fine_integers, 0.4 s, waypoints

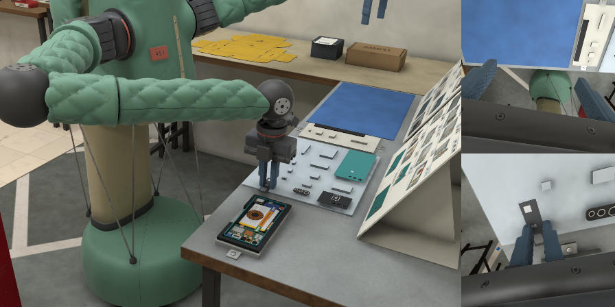R 716 -258 19, 1 0 -100, 99 17 1, 15. L 694 316 317, 0 0 -100, 0 -100 0, 110. Camera 1212 -1102 600, -52 72 -46, 80 60 3
71624,-25844,1889,20249,23956,129,1479,69401,31646,31660,-31413,-7,31,11000

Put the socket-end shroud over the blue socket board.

72191,-28832,4197,20281,23992,37,2800,69408,31502,31690,-31403,-13,23,11000
